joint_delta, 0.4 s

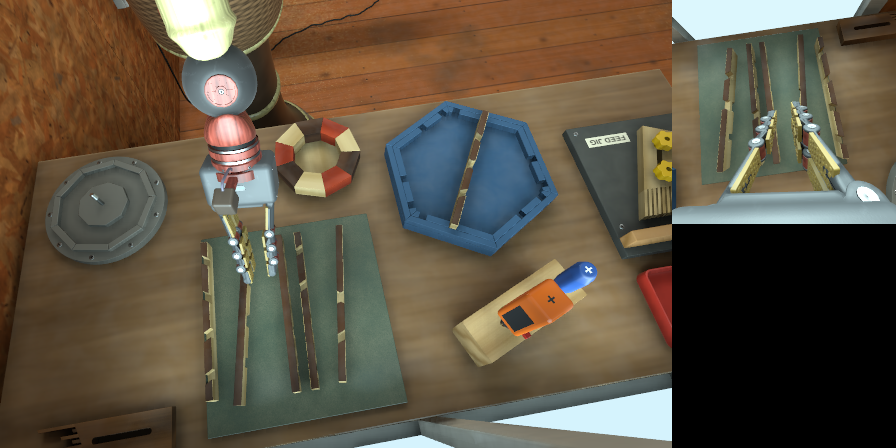R joints -27 40 29 81 -89 7 -78, 717 305 106, 49 10 -87, 20 -98 0, 22. Torso joints 389. Camera 898 464 702, -40 -8 -91, -14 99 -2

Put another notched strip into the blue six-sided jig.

R598408802222348427523500
